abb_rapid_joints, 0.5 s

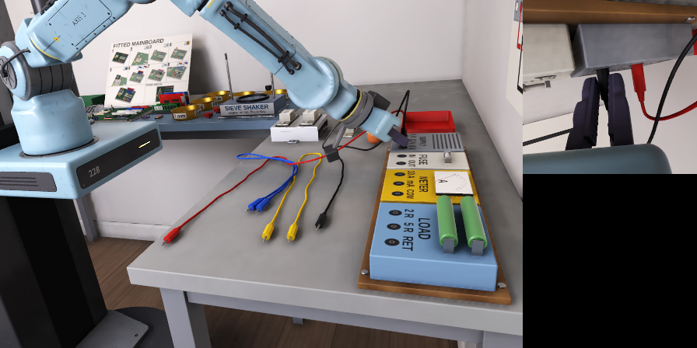R joints 18 65 33 85 -20 -8 -19, 778 90 59, 67 38 -63, -50 87 -1, 10. Torso joints 540. Base. Camera 814 -680 296, -35 87 -35, 94 33 -12
MoveAbsJ [17.6,64.8,32.8,84.7,-19.7,-8.1,-19.1], vmax, fine, tool0;
g_MoveTo 10.2;
Set_torso [539.8];
Set_base [0.0,0.0,0.0];

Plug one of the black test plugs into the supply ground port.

MoveAbsJ [17.7,65.0,33.1,84.4,-19.9,-7.3,-19.2], vmax, fine, tool0;
g_MoveTo 25.2;
Set_base [-0.1,0.0,0.0];
